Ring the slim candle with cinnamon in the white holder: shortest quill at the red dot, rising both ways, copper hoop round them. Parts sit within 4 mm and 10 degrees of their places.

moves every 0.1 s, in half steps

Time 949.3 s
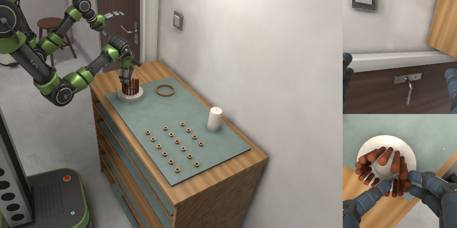C539 R458709572500600500467500406023t500479645i512519646m488519647e398675492 L438666638577538552469593479126t500575645i512426647m488426647e344681575

hold
hold
hold
hold
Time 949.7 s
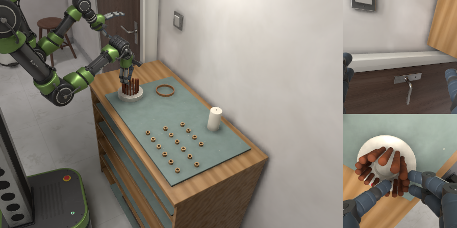C539 R458709572500600500467500406023t500479645i512519646m488519647e398675492 L438666638577538552469593479126t500575645i512426647m488426647e344681575

hold
R499492497
R499482497
R502460501
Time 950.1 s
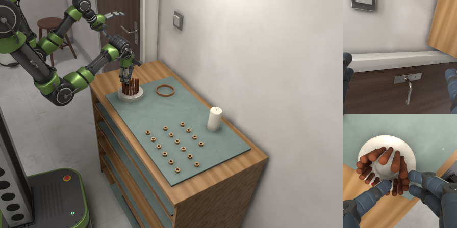C539 R458707572500600500467500406023t500479645i512519646m488519647e398675493 L438666638577538552469593479126t500575645i512426647m488426647e344681575

R507438503
R524424514
R547422528
R576440547
